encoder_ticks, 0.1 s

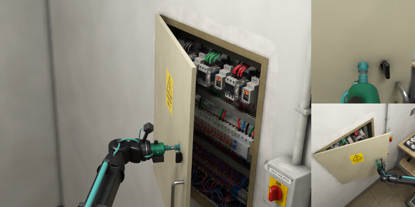R joints 44 100 143 143 -86 -69 -101, 519 -701 1339, -38 -92 0, -92 38 0, 0. Torso joints 704. Camera -641 146 2143, 76 -50 -41, -54 -84 1
2548,3187,143,143,1066,1264,902,0,704

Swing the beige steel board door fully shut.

2601,3187,144,144,1095,1394,889,0,704
